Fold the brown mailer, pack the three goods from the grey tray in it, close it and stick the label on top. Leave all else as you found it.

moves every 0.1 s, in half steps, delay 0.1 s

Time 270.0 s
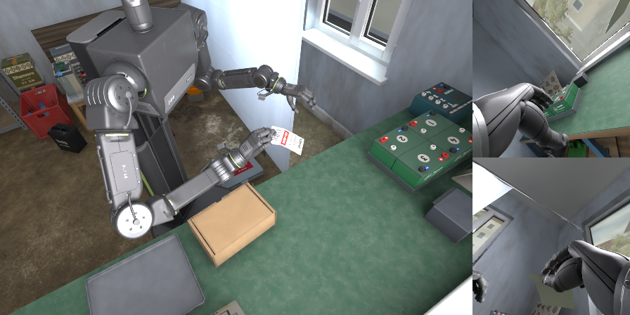C549 R512651404585514551526405483000t513532604i520539603m506543606r492536547l482535542e417654338 L548671454549582471429557542058t513496604i517425606m503425605r490425602l477423591e448667516

B487504424
B488504427
B488504431
B489504436
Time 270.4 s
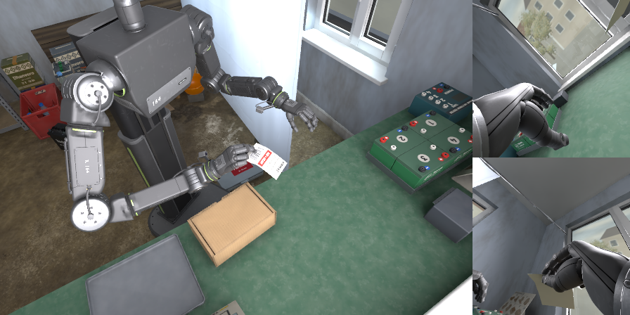C549 R496651387594514531522405478000t513532604i520539603m506543606r492536547l482535542e388654344 L543671428541582461441557557058t513496604i517425606m503425605r490425602l477423591e459667510

B490503442
B491503448
B492502454
B493502461
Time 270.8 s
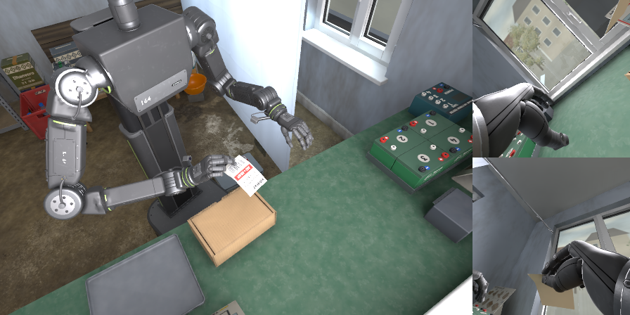C549 R482651377598514514518405474000t513532604i520539603m506543606r492536547l482535542e367654354 L535671409534582454451557566058t513496604i517425606m503425605r490425602l477423591e467667504

B494502469
B496501476
B497500484
Rm499496498 B498500492
